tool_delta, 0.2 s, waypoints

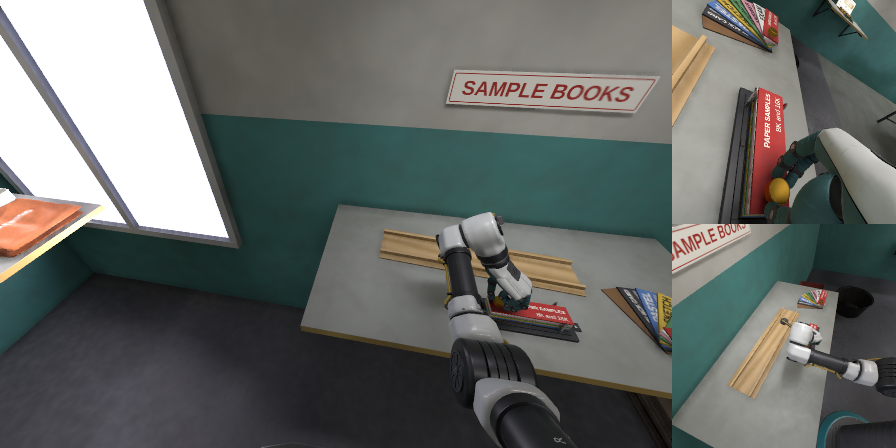R 422 594 398, 0 100 0, 81 0 -59, 22, tips 16 28 125, 24 66 125, 6 65 125, -10 43 56, -22 42 51. Base. Camera 662, 0 64 76, 100 0 0

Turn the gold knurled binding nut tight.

R500501500500500449505t500497500i500503500m500504500r500500500l500500500 B500500500
